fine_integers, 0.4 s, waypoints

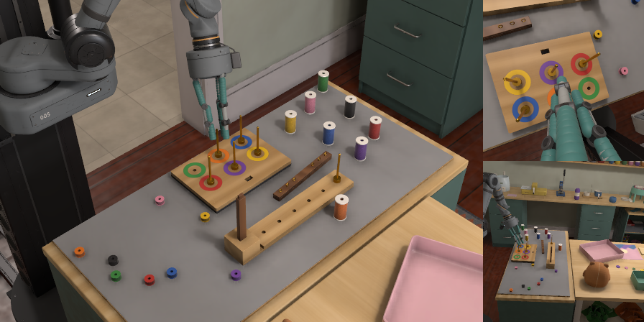R 408 282 110, 44 -22 -87, 40 -82 41, 24. Camera 1376 -485 1136, -56 48 -67, 66 75 -2
40839,28196,11004,26549,7039,5465,2364

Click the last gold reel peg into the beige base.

46398,31665,14352,26483,7087,5369,2439
